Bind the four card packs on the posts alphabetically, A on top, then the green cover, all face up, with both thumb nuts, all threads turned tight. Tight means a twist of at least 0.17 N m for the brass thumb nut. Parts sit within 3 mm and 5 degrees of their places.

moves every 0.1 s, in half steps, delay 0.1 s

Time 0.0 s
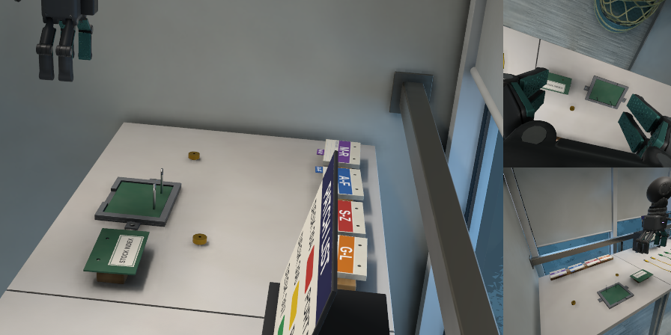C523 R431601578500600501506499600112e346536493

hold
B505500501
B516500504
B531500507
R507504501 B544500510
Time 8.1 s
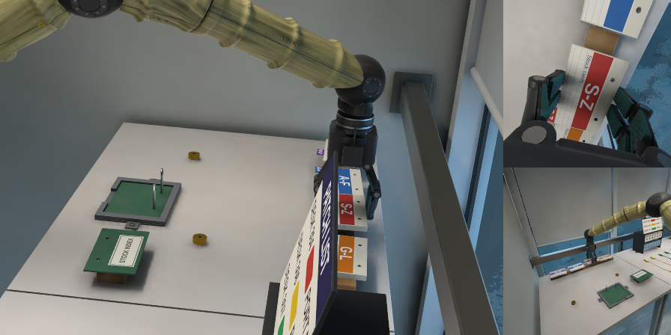C523 R551659587500600500600500492075e447556545

R424454520e449438483
R404484522e446440482
R394500524e445444481
R391500523e444448483
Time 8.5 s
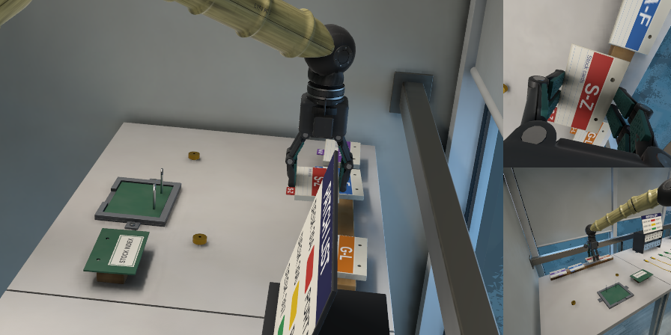C523 R536648591501600500600499492075e436543542

R391500523499502503500e445450488
R394498524e447454491
R393498526e448456493
R393498526e446458494
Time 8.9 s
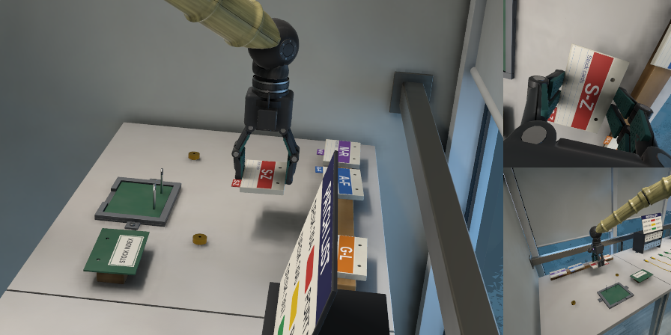C523 R512648596501600499600499491075e423531539

R393500526e445458497
R395500525501502502500e447460500
R392500525e445462501
R392500525e446464503
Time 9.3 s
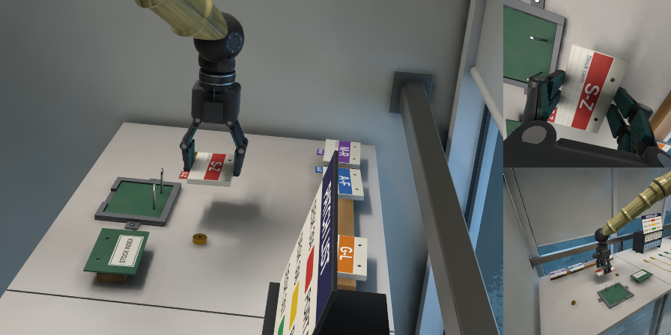C523 R489648601501600499600499491075e411522539

R396506524e451468507
R405512524e460474511
R428520518e475482512
R451522512e491490512
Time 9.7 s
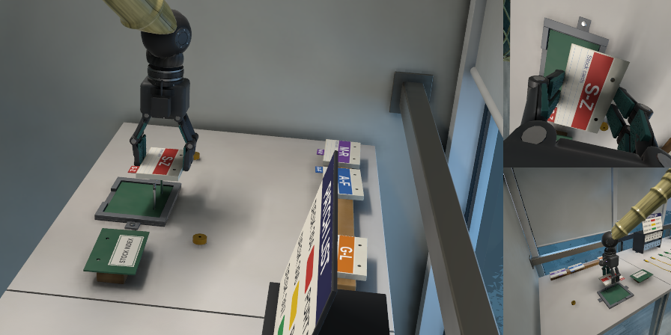C523 R466649606501600499600499490075e400515541

R476514507e498496505
hold
hold
hold
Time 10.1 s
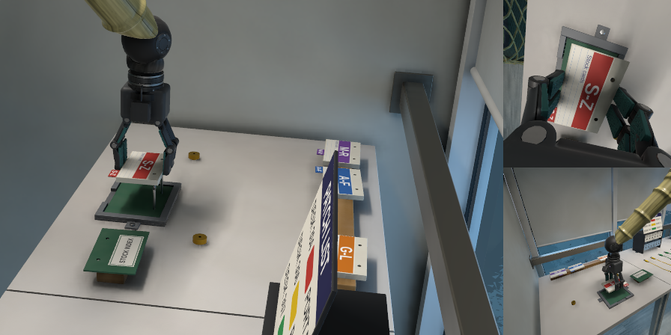C523 R460652608500600500600500490075e399513543

hold
R501504502
R501508502
R501508502
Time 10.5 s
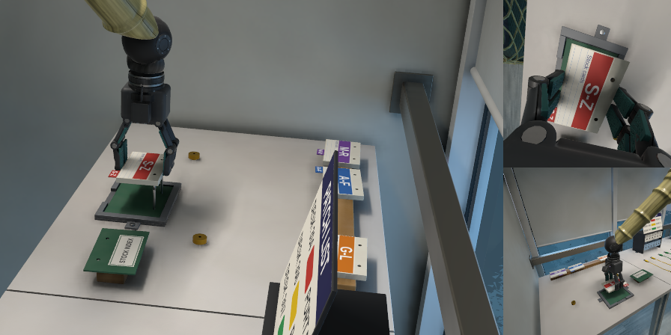C523 R460653608500600500600500490075e400514543

R498508501
R498508501
R500506500
R501506502
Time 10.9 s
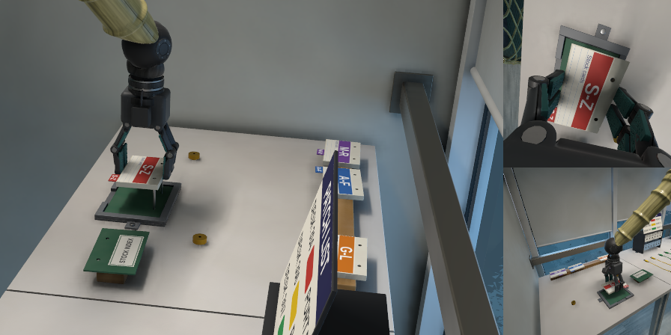C523 R460655608500600500600500490075e401514545

R500508500
R500510500
R498510501
R498510501e507504501
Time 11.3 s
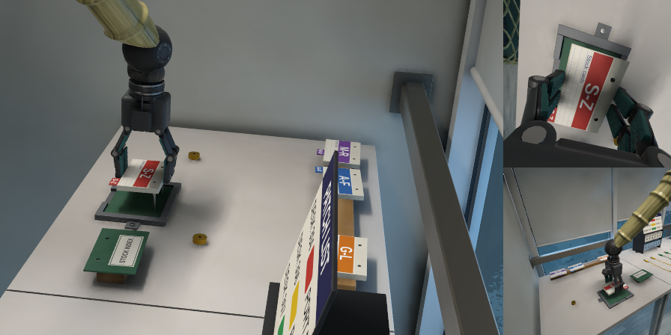C523 R460657608500600500600500490075e402514545

R500510500e507504501
R500512500e506504503
R500512500e507502505
R500510500e507502505
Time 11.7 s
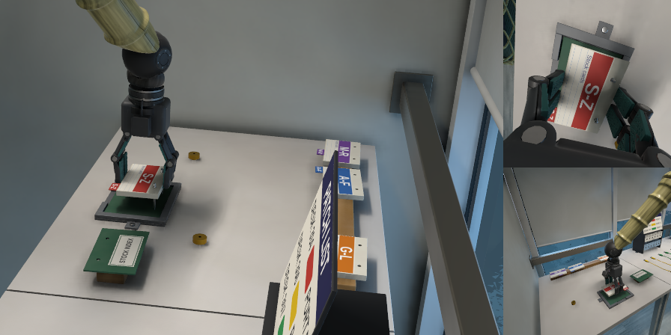C523 R460660608500600500600500490075e404515546

R500510500e506502506
R498510501e506502506
R498510501e507502505
R500510500e507502505
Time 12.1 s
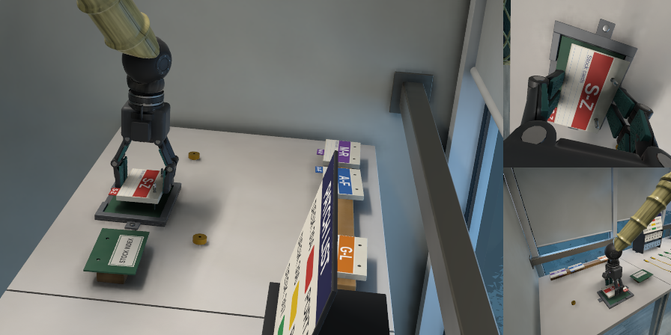C523 R460662608500600500600500490075e405516547

R500512500e507504505
R500512500e506502506
R500510500e506502506
R499508503e506502506
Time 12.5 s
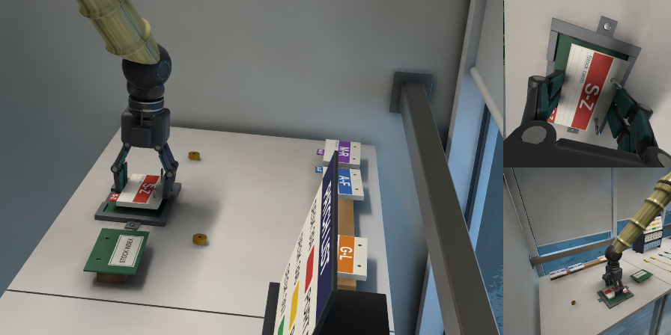C523 R460665608500600500600500490075e407516549

R501510502e506502506
R500510500e507502505
R500510500e506502503
R500508500e505502504
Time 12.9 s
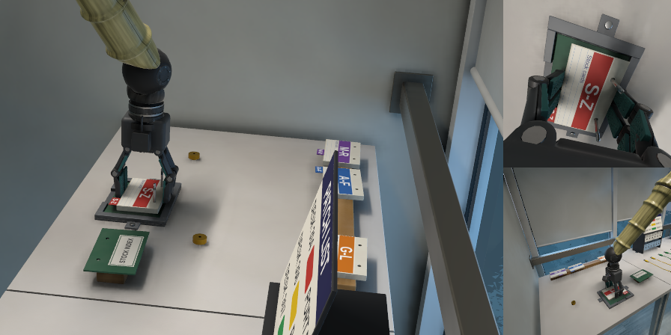C523 R460667608500600500600500490075e408517550

R500508500500500500512e505502504
Re504500502
hold
hold
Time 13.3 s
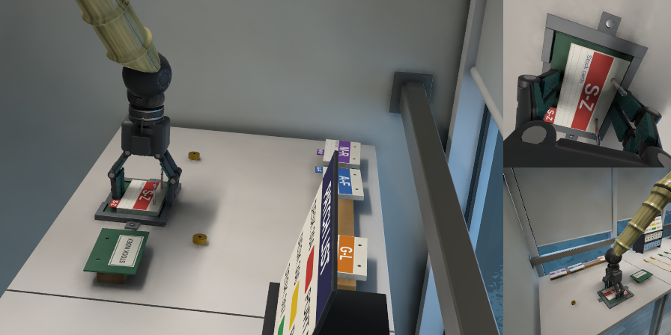C523 R460668608500600500600500490088e410517551

hold
hold
R498476501
R499450503e466486473
R502422503e455484461
